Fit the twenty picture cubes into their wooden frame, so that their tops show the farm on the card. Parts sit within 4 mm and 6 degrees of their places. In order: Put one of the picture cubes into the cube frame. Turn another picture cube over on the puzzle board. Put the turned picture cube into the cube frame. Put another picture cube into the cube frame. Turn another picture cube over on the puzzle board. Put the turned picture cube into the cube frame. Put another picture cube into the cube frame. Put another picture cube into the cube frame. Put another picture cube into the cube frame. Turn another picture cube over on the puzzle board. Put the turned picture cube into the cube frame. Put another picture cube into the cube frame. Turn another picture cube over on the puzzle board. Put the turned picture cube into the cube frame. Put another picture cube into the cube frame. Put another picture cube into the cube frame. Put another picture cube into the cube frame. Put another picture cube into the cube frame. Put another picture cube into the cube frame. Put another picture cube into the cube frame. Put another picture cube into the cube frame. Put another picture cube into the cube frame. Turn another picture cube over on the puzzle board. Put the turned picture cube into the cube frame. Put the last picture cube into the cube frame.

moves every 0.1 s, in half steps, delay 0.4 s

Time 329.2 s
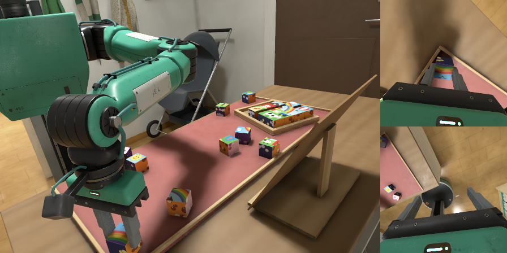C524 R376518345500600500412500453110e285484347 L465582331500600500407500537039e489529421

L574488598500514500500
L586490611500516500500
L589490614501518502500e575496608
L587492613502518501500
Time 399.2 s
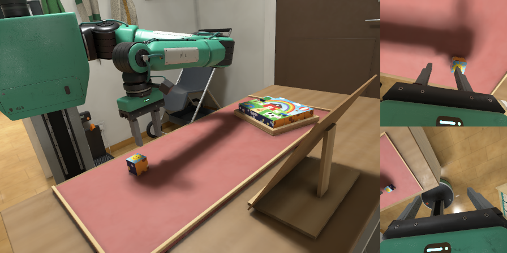C524 R376518345500600500412500453110e285484347 L459578401501600501434501425054e519536472

L501498502
L499498502500500500500
hold
L501508502
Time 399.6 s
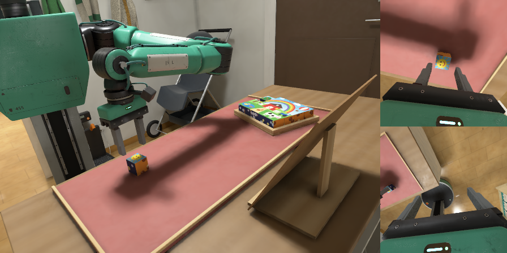C524 R376518345500600500412500453110e285484347 L456579399500600500435500424054e517538466

L501528504500502500500
L501538504
L501530502500502500500
L499518502
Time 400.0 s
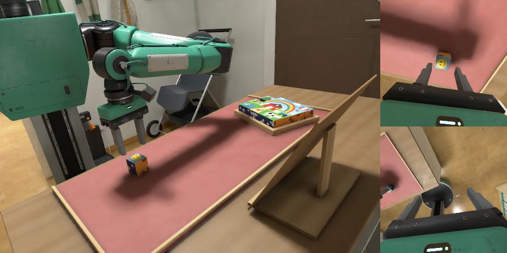C524 R376518345500600500412500453110e285484347 L456579398500600500435500424054e517538466

L499510502
L499504502500500500481
hold
hold
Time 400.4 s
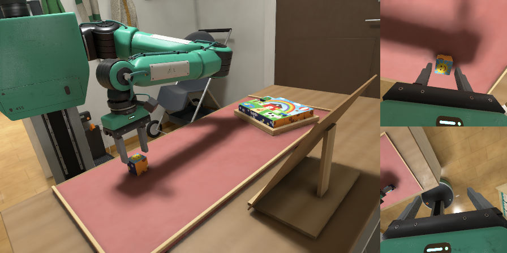C524 R376518345500600500412500453110e285484347 L456586399500600500434500425054e517541468

hold
L498488501
L498470501
L501450502
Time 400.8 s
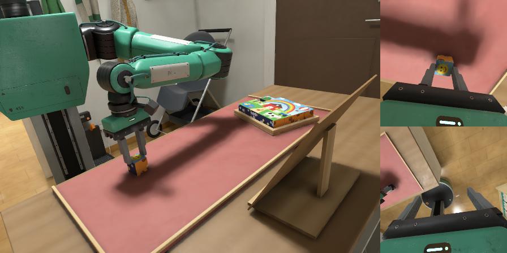C524 R376518345500600500412500453110e285484347 L456586399500600500434500425039e517541468

L501434502
L508438508
L522454519500502500500
L550474540500506500500e521474563
L582482565500510500500
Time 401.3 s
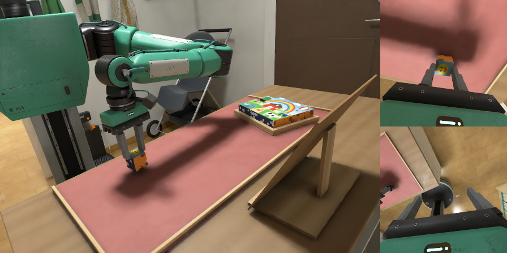C524 R376518345500600500412500453110e285484347 L457579399500600500434500425039e517538467

L601488580500510500500
L606490585500510500500
L606492585502512499500
L606494583502512499500
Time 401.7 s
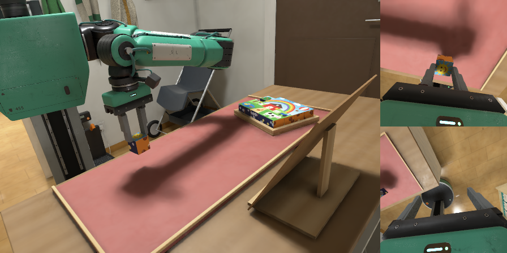C524 R376518345500600501412500453110e285484347 L464571404500600500432500427039e521532479

L605498581502510499500
L606498583500510500500
L606500585502512499500
L606498583501512498500
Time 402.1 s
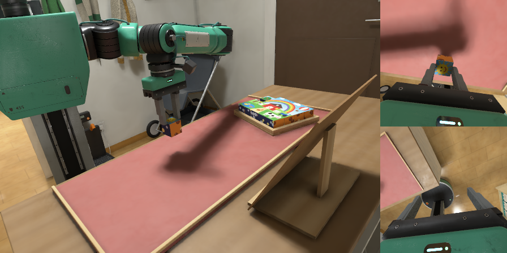C524 R376518346500600500412500453110e285484347 L486569422500600500426500433039e522526510

L605498581499512498500
L605496581500512500500
L604498584502510499500
L606498583502510499500e472480549
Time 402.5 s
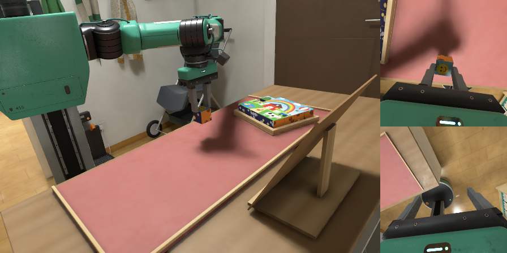C524 R376518346500600500412500453110e285484347 L508569439499600500421500439039e516518534

L604498584500512500500e474488542
L603498582500512500500
L603498582501512498500
L606502583501512498500
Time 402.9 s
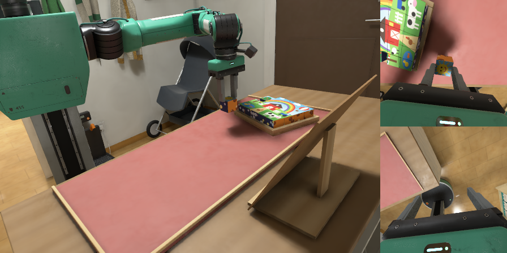C524 R376518345500600500412500453110e285484347 L534569459499600500416500446039e509512548

L605506581501512498500
L605508581500510500500
L590506571500510500500
L561504550
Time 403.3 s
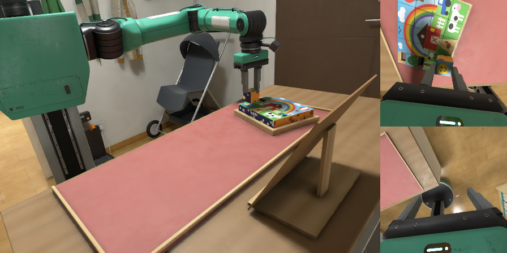C524 R376518346500600500412500453110e285484347 L553569474499600500412499453039e505509554

L532502526501504498500
L511500509
hold
hold
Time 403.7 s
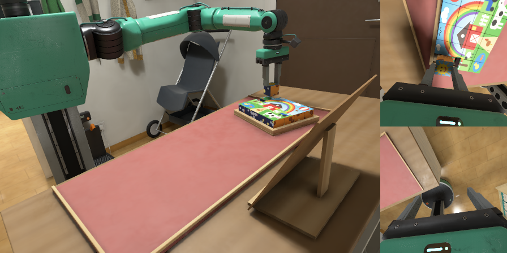C524 R376518346500600500412500453110e285484347 L573571490499600499409499459039e506509553

hold
L498496501
L498500501
L498516501
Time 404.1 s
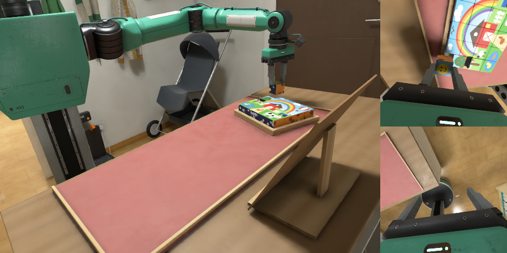C524 R376518345500600500412500453110e285484347 L576572492500600500408500460039e506509552

L496532499
L493536498
L490530494
L481516491
L475504486e499504502
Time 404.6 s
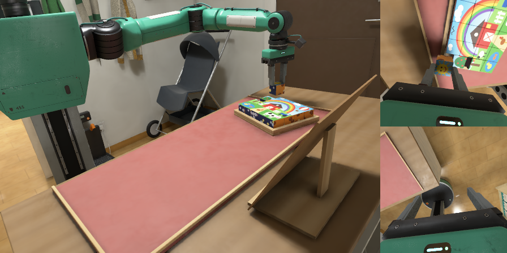C524 R376518345500600500412500453110e285484347 L576574492500600500408500460039e506510552

L478498487e499506502
L488498493
L493502498
L498506499
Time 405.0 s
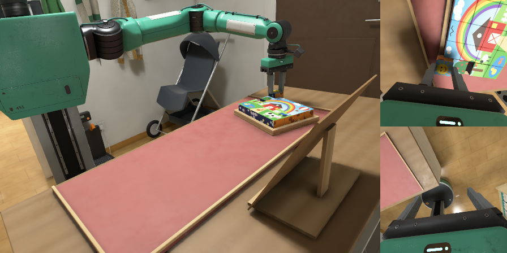C524 R376518345500600500412500453110e285484347 L573580490500600500408500460039e506510552

L498512501
L498514501
hold
hold
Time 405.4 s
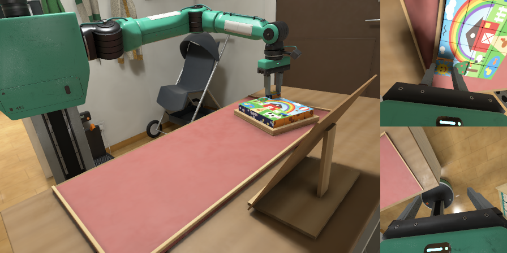C524 R376518346500600500412500453110e285484347 L572581489500600500408500460039e506510552

L498498501
hold
L498498501500500500510
L498498501500500500507
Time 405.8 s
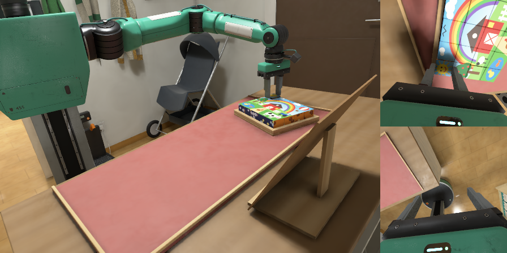C524 R376518346500600500412500453110e285484347 L572583489500600500408500460039e506510552

L498494501
L496478501
L496462499499500498540
L494458493499500498540
L489458482500500500540
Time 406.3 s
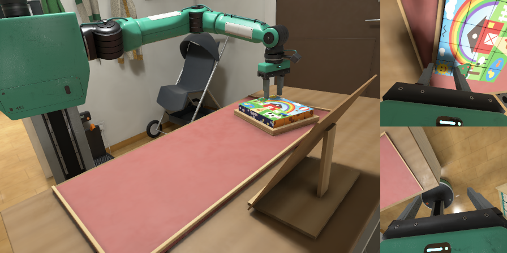C524 R376518345500600500412500453110e285484347 L572583489500600500408500460046e506510552

L478440465500500500534
L470418450
L466406445
L467408449
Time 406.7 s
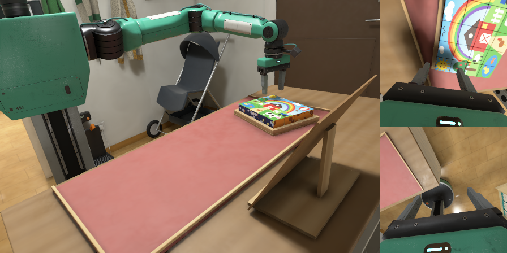C524 R376518346500600500412500453110e285484347 L571576488500600500408500460095e506510552

L474428459
L482454474
L491478488
L495490497
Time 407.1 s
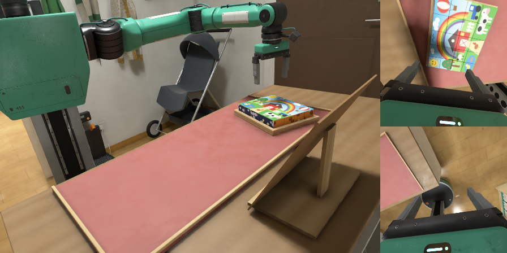C524 R376518345500600500412500453110e285484347 L566560478500600500408500460110e508511549

hold
hold
hold
hold
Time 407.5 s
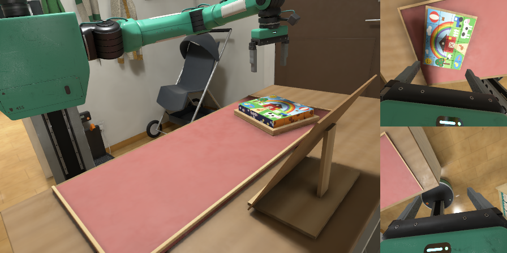C524 R376518345500600500412500453110e285484347 L563552473500600500408500460110e509512547

hold
hold
hold
hold
